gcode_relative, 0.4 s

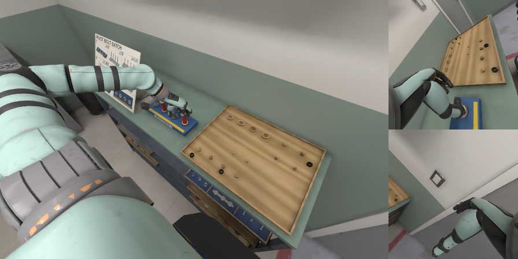R 406 -351 507, 0 0 -100, 100 0 0, 81, tips 13 -10 103, 18 89 104, 3 90 105. L 383 399 121, 0 1 -100, -66 75 1, 16, tips 14 -20 91, 14 -59 91, 6 -37 63. Base. Head 40 47. Camera 98 52 581, 45 44 -77, 64 -76 -6

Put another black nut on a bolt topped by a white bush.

T2 G91 G1 X-17.8 Y-84.6 Z-9.6 A0.3 B0.1 C-12.4 S15.9
